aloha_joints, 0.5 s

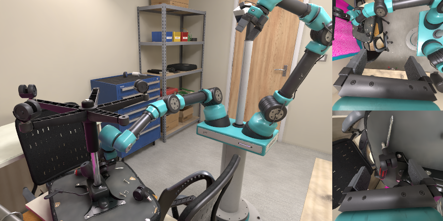R joints 0 79 32 -45 81 27, 847 -327 821, -10 -42 -90, 20 88 -43, 94. L joints -50 -9 93 -6 81 121, 332 118 1438, 24 -45 -86, -91 20 -36, 94. Camera 1364 525 1415, -71 -62 -32, -66 76 0
[-0.872, -0.155, 1.625, -0.098, 1.416, 2.108, 1.00, -0.008, 1.380, 0.566, -0.788, 1.405, 0.469, 1.00]

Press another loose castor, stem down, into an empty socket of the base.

[-0.872, -0.155, 1.625, -0.098, 1.416, 2.108, 1.00, 0.005, 1.355, 0.676, -0.853, 1.317, 0.457, 0.74]
